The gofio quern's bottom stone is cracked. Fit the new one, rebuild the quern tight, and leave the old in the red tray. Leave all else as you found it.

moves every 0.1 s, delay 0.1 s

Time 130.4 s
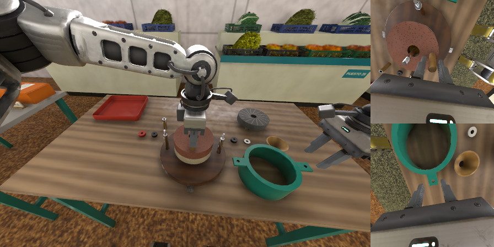C541 R594580302486599501510500600042e629531235 L506575314500600500490500400029e436504305 E503541

R500499500 L500514500
L500507500
L500503500
hold
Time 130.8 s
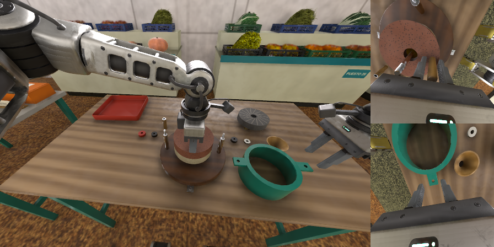C541 R594579302486599501510500600042e629530235 L506580314500600500490500400029e437507306 E503541

hold
L500500500500500500471
hold
hold
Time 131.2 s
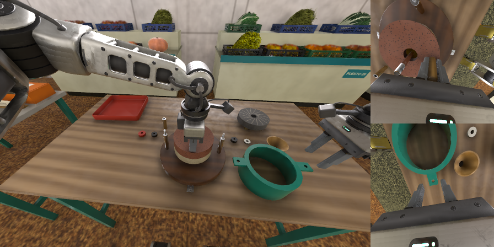C541 R594579302486599501510500600042e629530235 L506580314500600500490500400017e437507307 E503541

hold
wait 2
R493499502500500501503 L500492500
R483497505500500502500e498495510 L500482500
R471493508500500503500e497492518 L501465501
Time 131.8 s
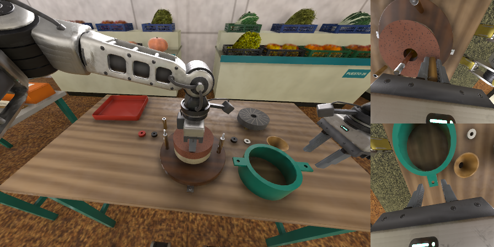C541 R593579302486599501510500600043e629530235 L506580314500600499490499400017e436507306 E503541

R461491511501500504500e495489525 L501451502
R454490513501500504500e494491530 L501439501
R451489513501500505500e491491533 L500439501
R449489513500500506500e489489534 L499447501
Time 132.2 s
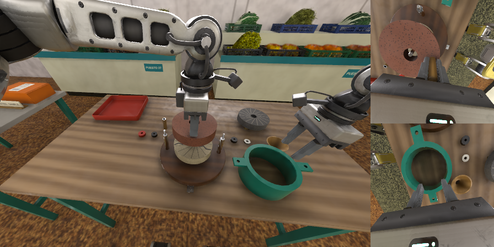C541 R575575308480598502510500600045e627527245 L506559314499600497491497400017e436500303 E503541

R449488515501500506500 L495458500
R450489515501500505500 L487473499
R450489514501500505500 L476488497
R449489514501500506500 L464500496
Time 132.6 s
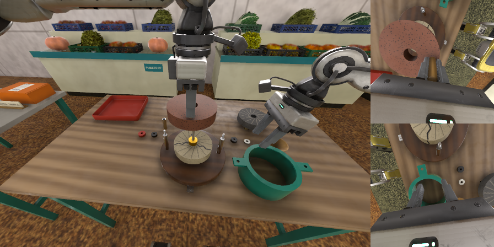C541 R556571314473596502509500600045e621522261 L503546314500600498490498400017e433494299 E503541

R449489514501500506500 L455507495
R450489514500500505500e473490532 L451511494e452509485
R450488514501500505500 L450511493e452510481
R450488514501500506500 L451511494e453512478
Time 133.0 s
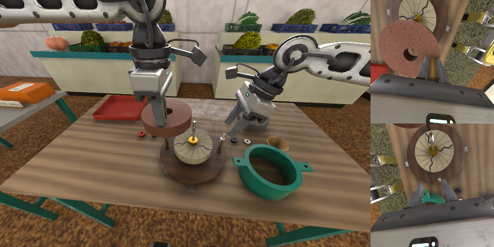C541 R531566321465594503509501600045e611518276 L483551311500600498490498400017e415497296 E503541

R452489514501500506500 L452512494e456515476
R459494512501500505500 L456515494e460518476
R467501509 L460518494e465519476
R480514505501500502500 L465522495e470519477
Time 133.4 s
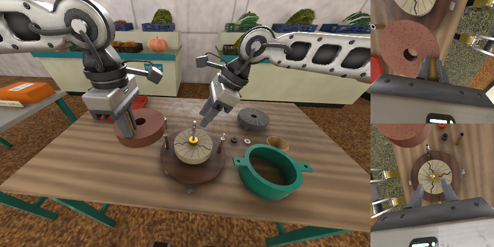C541 R512562327458591504509500600045e598516287 L462559309500600498491498400017e396505286 E503541

R491527502 L470525496e474520478
R497536500 L475528497e479520481
R499538500500500501500 L479531497e482520483
R501530500 L483534498e487518487
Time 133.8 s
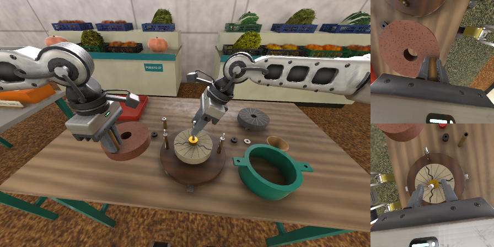C541 R507575328457590504509500600045e594520291 L449573307500600498490498400017e385514278 E503541

R502519499 L487537499e490516490
R501509499 L492537499e496514496
L496535499e499512500
L500525500e499508501
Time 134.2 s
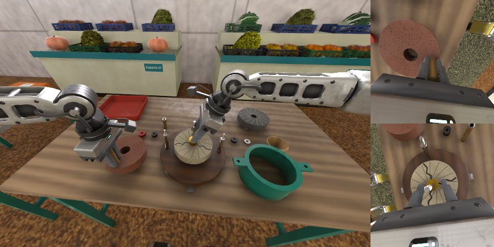C541 R507582328457590504509500600045e595525292 L444592306500600497490497400017e381522275 E503541

R501500500 L501513501e499504500
L501503501
hold
L500497499
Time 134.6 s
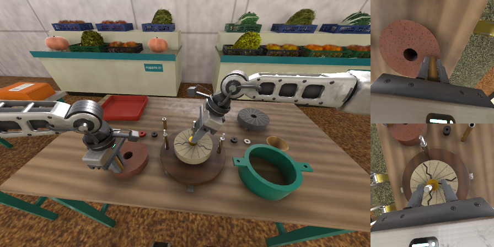C541 R507582328457590504509500600045e594525292 L444598307500600499490499400017e381525276 E503541

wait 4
R500499499
hold
hold
hold
L500501500500500500512
hold
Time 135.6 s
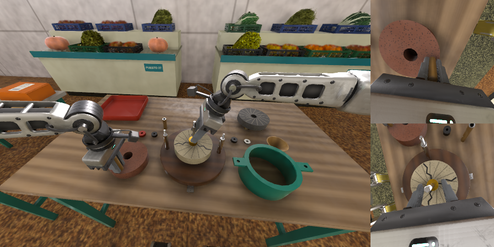C541 R507582328457590504509500600045e595525292 L444598306500600499490499400017e381525276 E503541

L500501499500500500500
hold
R500504499 L500497500500499500500
R500511499 L500489500500496500500
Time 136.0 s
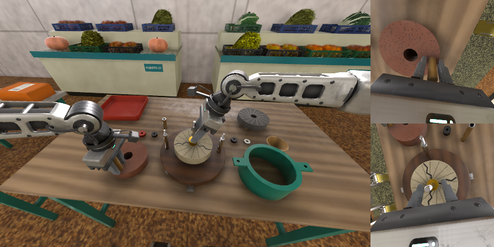C541 R507582328457590504509500600045e594525292 L444599307500600500490500400029e381525276 E503541

R500516500 L500477500500493500500
R500516500 L500465500500489500500
R500512500 L500459499500487500500
R500506500 L500459500500488500500
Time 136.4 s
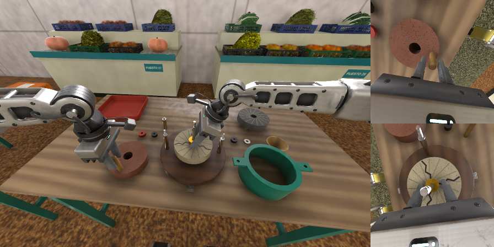C541 R507589328457590504509500600045e594528292 L444587307500600500503500400029e380523274 E503541

R500502500500501500460 L500469500500489500500e501487497
R500501500500501500460 L500485500499491500500
R500500500500500500463 L500499500499493500500
L500509500500494500500
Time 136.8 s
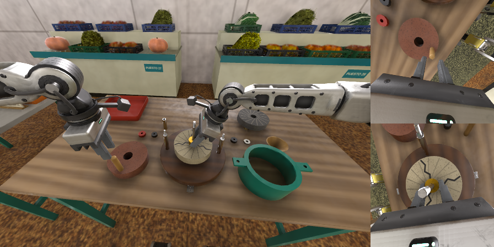C541 R507590328457590505510500599032e594529292 L444576307500600500518500402029e380518272 E503541

L500511500500496500500
hold
hold
hold
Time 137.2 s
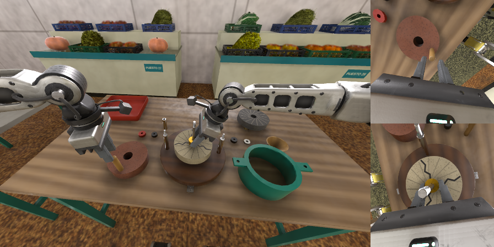C541 R507590328457590504510500600032e594529292 L444580306500600500523499403029e380519273 E503541

R500492500
R500482500
R500469500
R500459500
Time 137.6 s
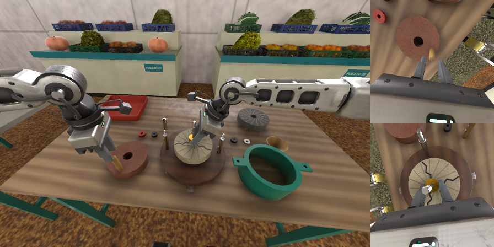C541 R507586328457590504510500599032e594527292 L444580306500600500523500403029e380519273 E503541

R500452500
R500450500
R501456501
R503468502
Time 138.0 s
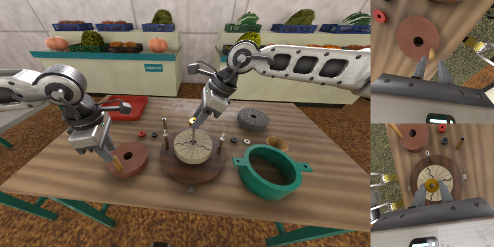C541 R508564328457590505510500599032e595519291 L444580307500600500523500403029e380519273 E503541

R508485506500499500500
R514501510500498500500
R521518516500497500500
R526529520500497500500e509515497
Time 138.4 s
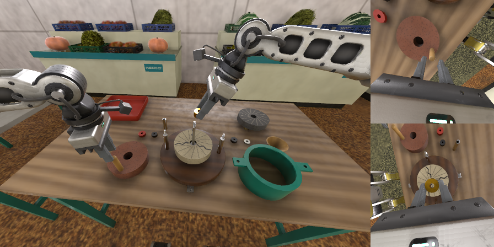C541 R512560331457590503508500600032e595517290 L444580307500600500523500403029e380519273 E503541

R530535522500497500500
R531535523500496500500
R532535523500496500500
R531535523500497500500
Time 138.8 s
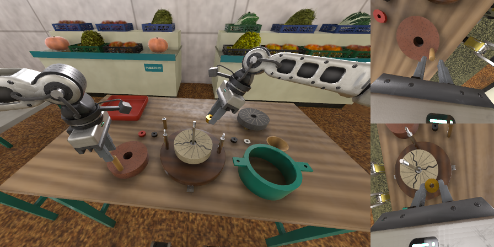C541 R525574341456590500502500600032e599524289 L444579307500600500523500403029e380519273 E503541

R531536523501497500500
R531536523501496500500
R531535523500496499500
R530534522500496499500
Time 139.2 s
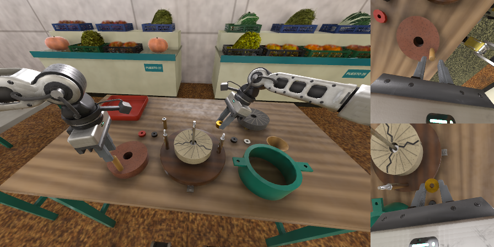C541 R539590351456590498497500600032e599533289 L444579307500600500523500403029e380519273 E503541

R523533517
R516531512501498500500
R508524506
R502516502
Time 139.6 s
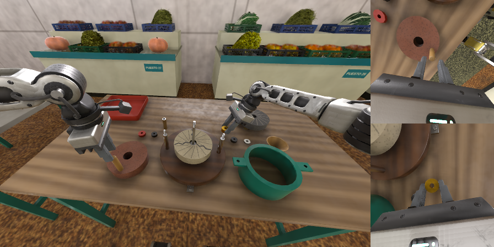C541 R548603357456590497493500600032e595541291 L444579307500600500523500403029e380519273 E503541

R500509501
hold
hold
hold
R500500499500500500513
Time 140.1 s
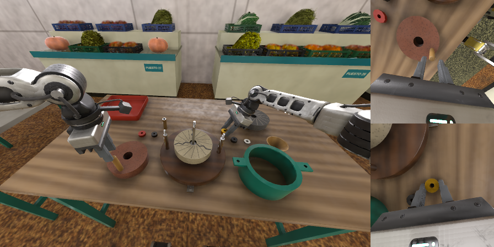C541 R548608358457590497493500600032e593544292 L444579307500600500523500403029e380519273 E503541

hold
R500500500
hold
R499496500 L503500500501499500540
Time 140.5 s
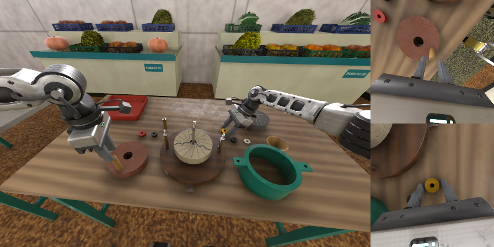C541 R548608358457590497493500600045e594544292 L444579307500600500523500403029e380519273 E503541

R500488500 L509500500501496499540
R499480500500499500500 L516501501501493497530
R497475499500498500500 L522501501502490496500
R493475497500494500500 L526501501503489495500
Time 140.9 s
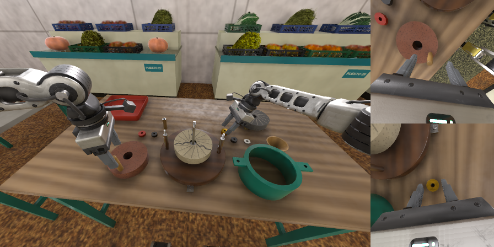C541 R548602357457590497492500600045e594541292 L449579307503600501530500405074e382519275 E503541

R488480495500488500500 L528501501503488494500
R483486494501484499529e488490508 L529500501503487494500e512491514
R481488493501483499500 L529500502503487495500e514491516
R481488492501483499500 L529500502504487495500e516494517
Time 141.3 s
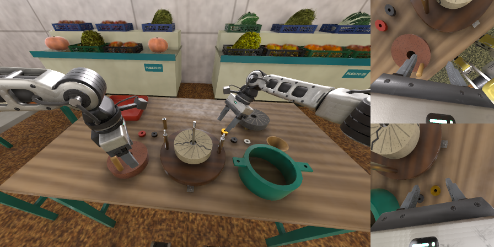C541 R543594356458590491477499597066e592537294 L460580307510599506545501411074e386516281 E503541

R481488493501482500500 L528501502504487495500
R481488493501482500500 L528500502504488495500
R482488493501482500500 L528501501505488496500
R482488493501482500500 L528501501505487496500
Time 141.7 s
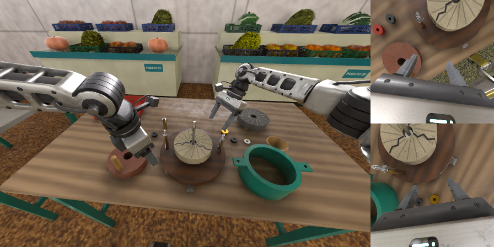C541 R534588352463591481449498586074e585534297 L474580308515598516563503423074e394514289 E503541

R481488493501483500500 L528500502505487496500
R481488494501483500500 L528500503505487496500e528493518
R482488494501482500500 L528500503505487496500e531492517
R483489494501483500500 L526501502505488497500
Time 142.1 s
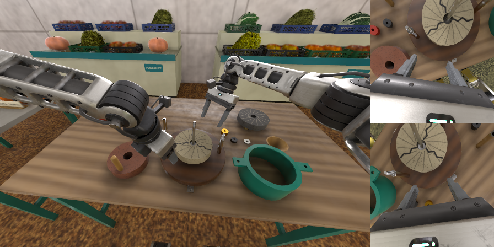C541 R526583349469591473428496569074e578532300 L486580309516595526577504437074e405512297 E503541

R484492494501484500500 L524503502505489497500
R486497495501486500500 L520505502504490497500
R489505496501490500500 L515508501503492498500
R493512497501494500500 L510510501502495499500
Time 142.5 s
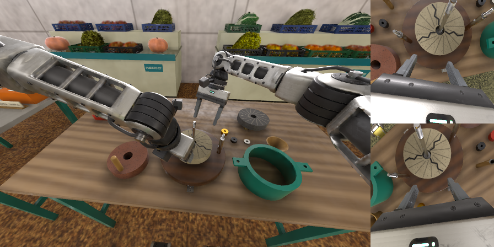C541 R519581347476592468414495551074e569530302 L496582309515593535587505450074e418511303 E503541

R497515499500497500500 L504511500501498500500
R499511500 L501509500
R499506500500500500500
R500502500 L500502500
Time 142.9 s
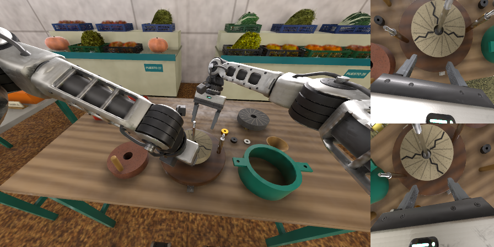C541 R518586346478592467412495547074e567533303 L498586309514592537588505453074e423513305 E503541

hold
hold
R500500500
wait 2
R500507500 L500506500
R500514500 L500513500
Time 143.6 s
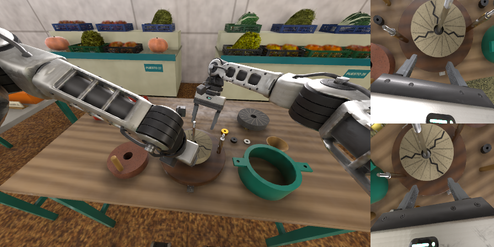C541 R518586346478592468412495547074e567533303 L498586309514592536588505453074e423513306 E503541

R500519500 L500519501e504509503
R499520499 L500520501e505509503
R498516497 L501515502
R497509495 L503507505
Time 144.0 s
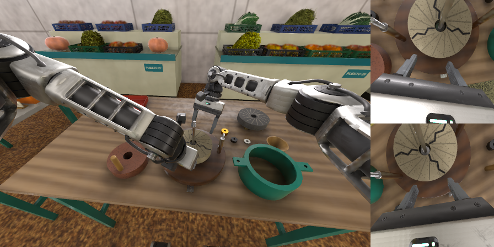C541 R518593346478592468412495547074e567536302 L498593310514592536588505453074e425517307 E503541

R497504493 L504502507
R496501491 L505500509
R495501490 L505499509
R495501491 L505498509
